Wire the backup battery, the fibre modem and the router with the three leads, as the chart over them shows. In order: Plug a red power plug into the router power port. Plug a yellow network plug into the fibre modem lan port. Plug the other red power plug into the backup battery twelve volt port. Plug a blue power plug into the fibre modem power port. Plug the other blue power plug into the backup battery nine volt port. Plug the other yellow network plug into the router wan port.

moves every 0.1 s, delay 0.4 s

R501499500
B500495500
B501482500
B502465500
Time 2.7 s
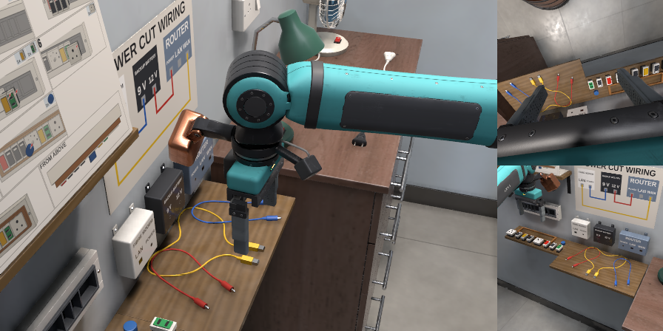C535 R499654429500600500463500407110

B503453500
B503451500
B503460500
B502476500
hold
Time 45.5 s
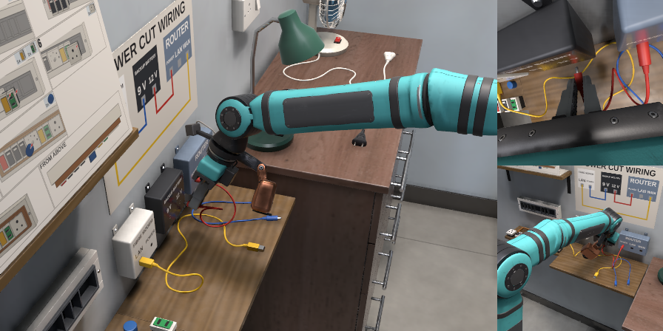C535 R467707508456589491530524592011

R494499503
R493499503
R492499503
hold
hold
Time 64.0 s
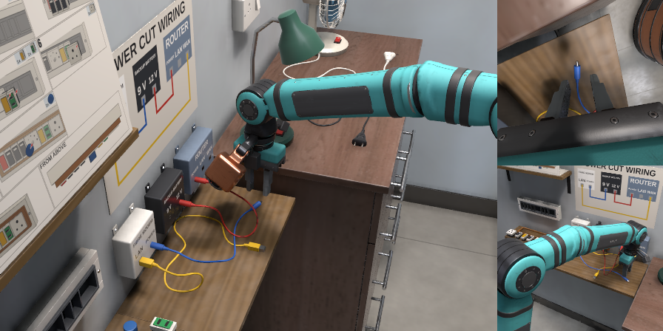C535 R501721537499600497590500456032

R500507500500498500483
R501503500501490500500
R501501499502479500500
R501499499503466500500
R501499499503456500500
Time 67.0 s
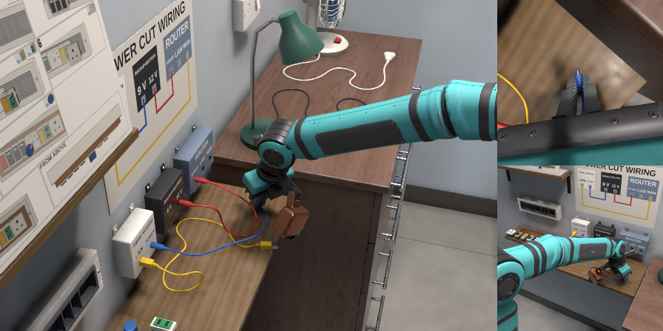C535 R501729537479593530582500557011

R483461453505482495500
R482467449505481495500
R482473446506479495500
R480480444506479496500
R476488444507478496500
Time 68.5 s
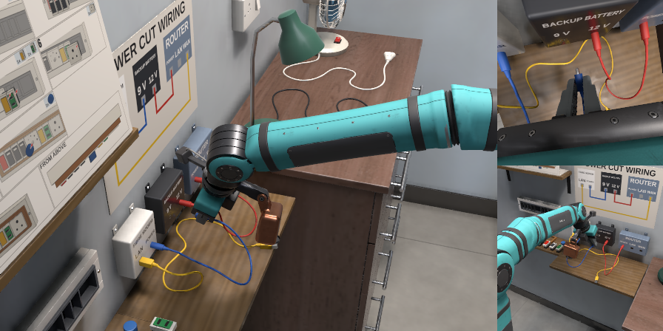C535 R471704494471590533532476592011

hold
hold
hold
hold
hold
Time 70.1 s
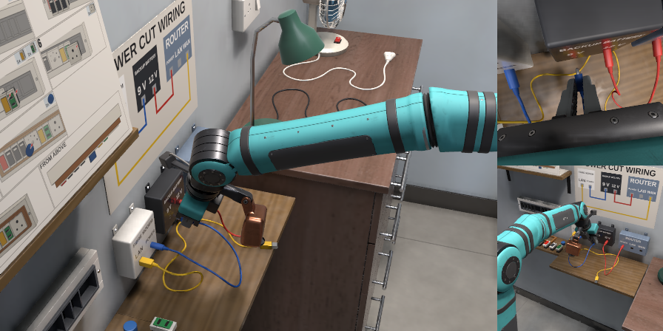C535 R464706495472590533530476592011

R495498502
R494498502
R494499503
R494499503
R493498503500500500500
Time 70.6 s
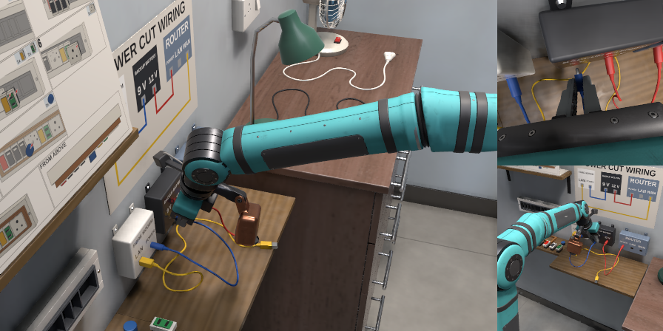C535 R462706496472590533530475592011

R493499503
R493499503
hold
hold
hold
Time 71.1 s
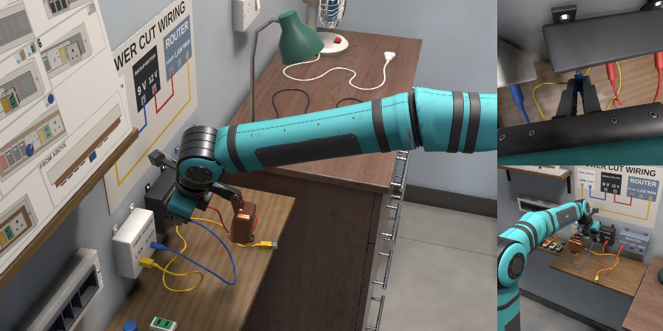C535 R459706496473591533530476592011

hold
R500499501
R502498500
R503498500
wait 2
R502498500500500500513
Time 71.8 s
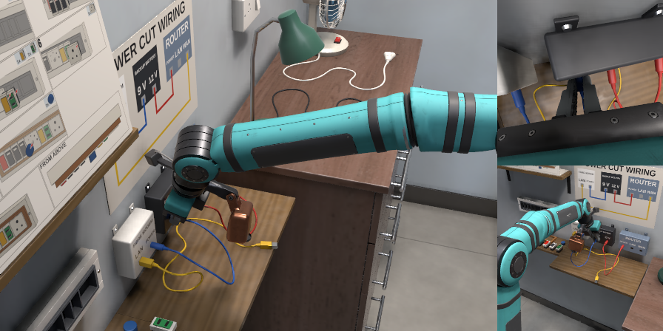C535 R458706497473591533530476592011

hold
hold
hold
R502497499
R507488495
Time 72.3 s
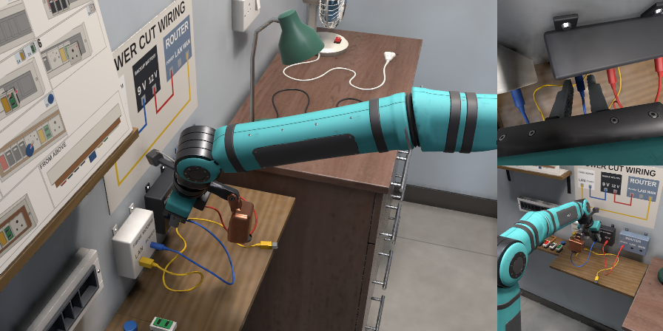C535 R458706497472590533530476592023

R514478491499502500505
R527478491498513498500
R537485495495527496500
R540495501493541495500
R537501506491548495500
R533504508490552496500
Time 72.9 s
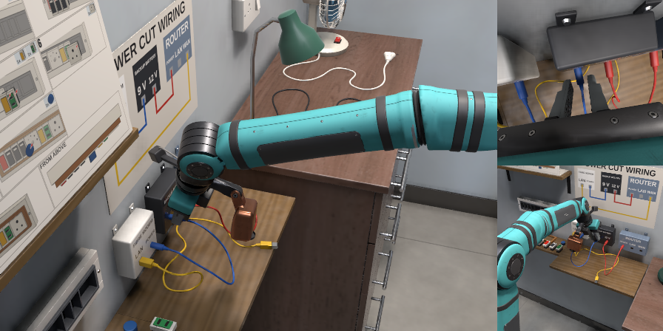C535 R461702495473590533531476592029

R532505509489553497500
R533505507488554498500
R534505506488553500500
R534507505488553501500
R534508505489552503500
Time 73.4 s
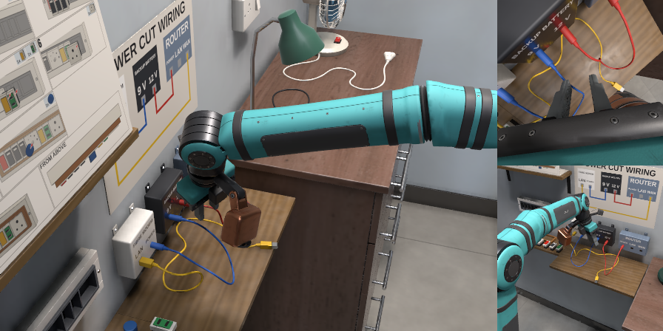C535 R476701496498595531577482562029

R533510504490552505500
R532510504491551507500
R531511505492551508500
R530513506493551509500
R529515506494551510500
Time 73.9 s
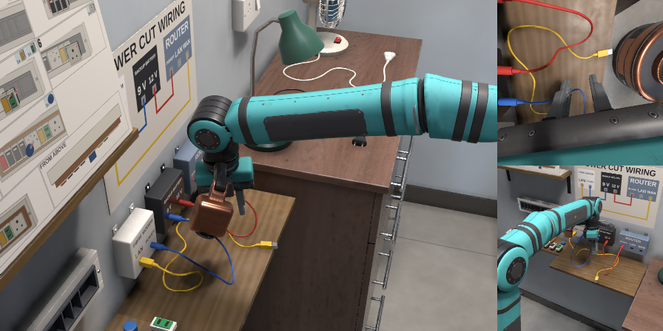C535 R489704498513599509599488493029

R528517507496551511500
R527517507498548511500
R524517507499543510500
R520515506500535509500
R515511505501526507500
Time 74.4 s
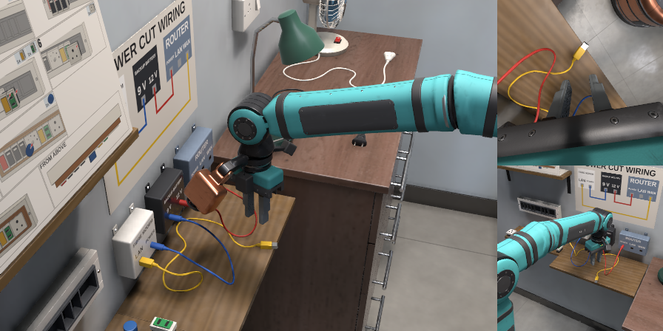C535 R502710500500600493569494428029

R510506503501516504500
hold
hold
hold
hold
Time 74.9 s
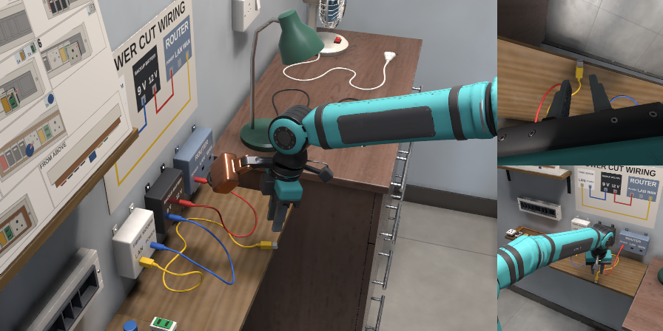C535 R510716503484599495524499403029

hold
R495507499500508500500
R490516499500516500500
R486527498500519500500
R487531498501516500500
R491527498501510500500
R495519499
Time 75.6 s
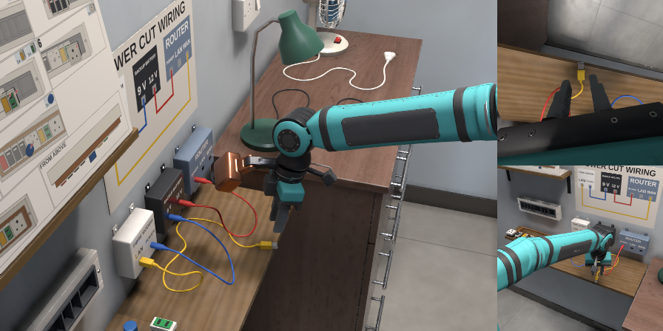C535 R511717503483598497516500401029

R499512499
R500508500500502501489
R501504500500510500500
R500501500500522500500
R500499500500536500500
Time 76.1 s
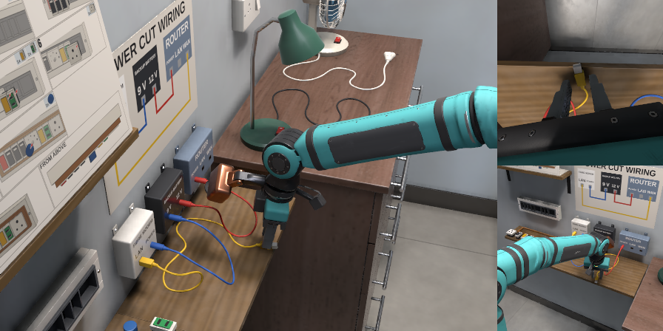C535 R506728503483599501496500400029

R500499500500546500500
R501500500498550497500
R502500500494549492500
R501500500485543483500
R501499499475535476500
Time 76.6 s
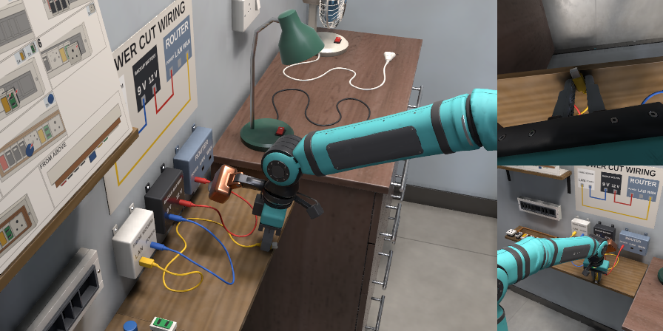C535 R505731503484599504475500403018

R501498499469526475500
R501497499469519478500
R501497499478511486500
R501498500
R501499499495501498500
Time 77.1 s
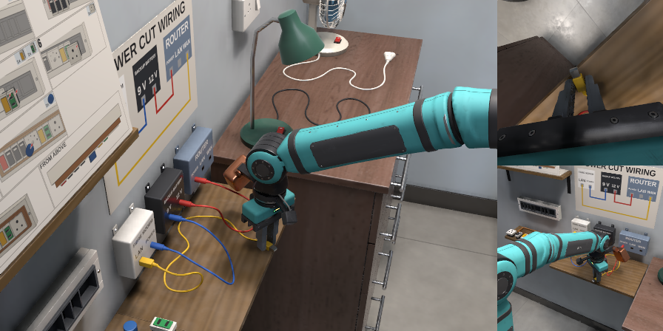C535 R506731503497600501424499435018

hold
hold
hold
hold
R501499500
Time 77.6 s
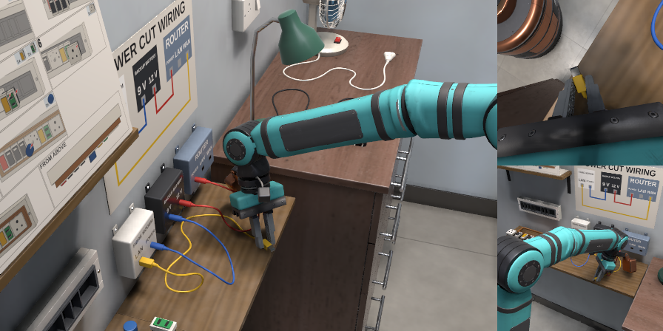C535 R506731503517593467411500454018

R501499500500500500491
R501499500500500500491
R501499499500500500493
R500499499500500500493
R501497499500500500493
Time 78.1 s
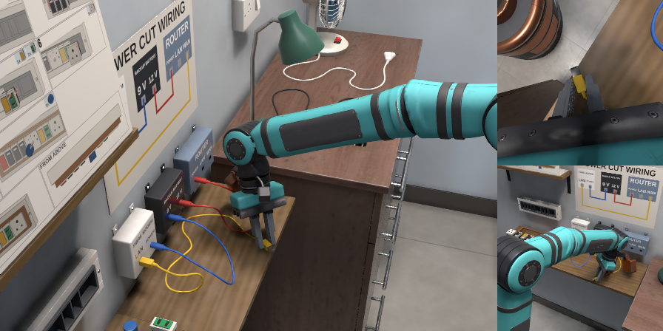C535 R506731503517593467411500454018

R505487498
R509474498500501500500
R507458501501508500500
R502448508500516500500
R494449516500529500500
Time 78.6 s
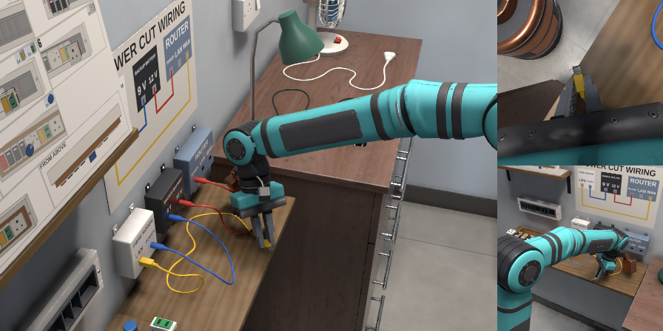C535 R506731503517593466411500454014

R490456523499539500500
R489465527499546500500
R490471528499549500500
R494476528500549500500
R498480527500549500500
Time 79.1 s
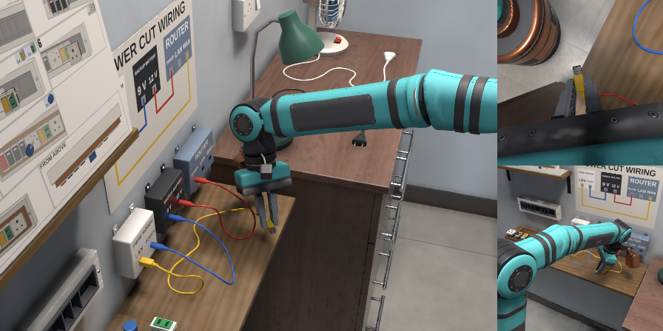C535 R507716505512593465405500468014

R502483527500549500500
R504485526500549500500
R505488527500549500500
R504491527501549500500
R497496530501549501500
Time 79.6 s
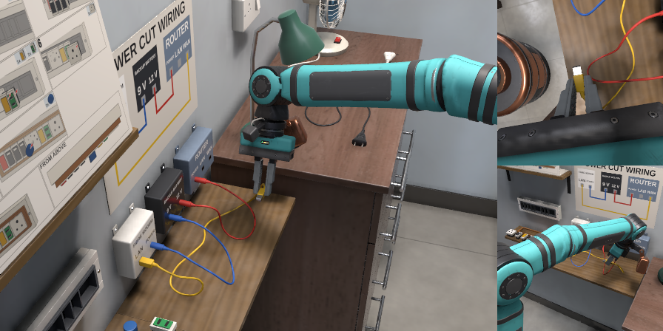C535 R503704516487592464406500535014

R488501534501549501500
R475506538500548501500
R464511540500546500500
R458513539500540500500
R458513535501534501500
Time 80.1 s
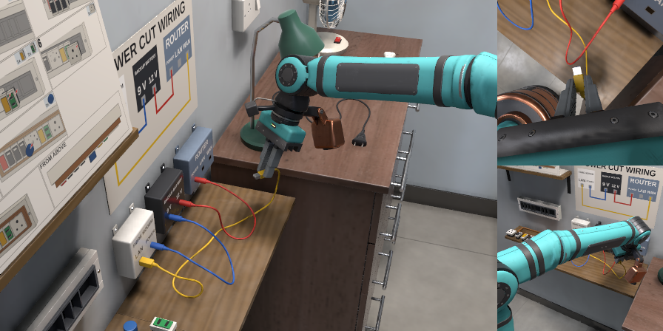C535 R504700527468592479446501584014

R465511528501526501500
R474508520501519501500
R485504511501511500500
hold
hold
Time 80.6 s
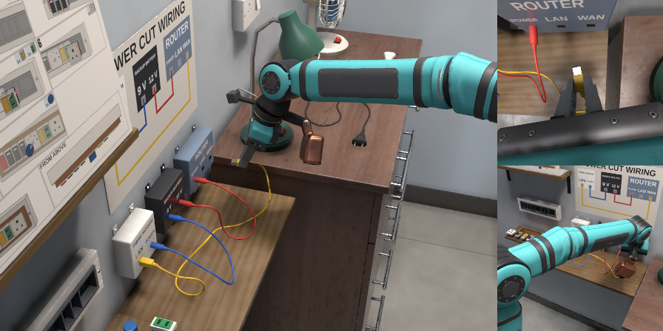C535 R491704544462592505514501599014

hold
hold
hold
hold
hold
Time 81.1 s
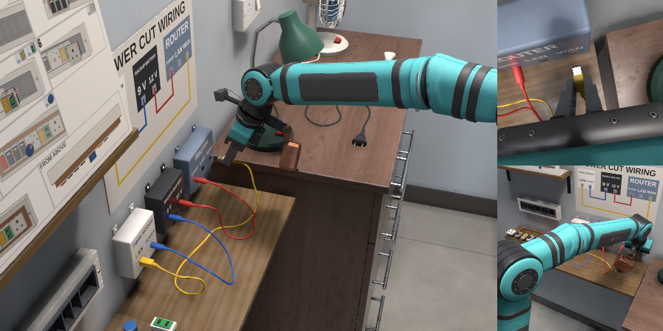C535 R484706550463592512531500595014

hold
R499499499
R497499499
R495499500
R494498501
R494498501
R494498501
R494498501
R494498501
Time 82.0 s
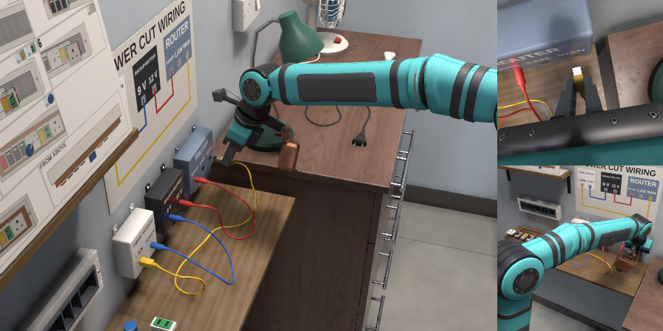C535 R483706550463592512530500595014

R494498501
R495499501
R495499501
R494499502
R493498502
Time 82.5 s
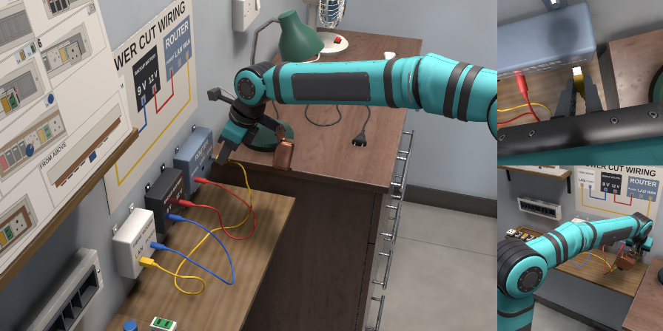C535 R480706550463592512530500595014

R493497502
R493497502500500501500
R492498502
R492498502
hold
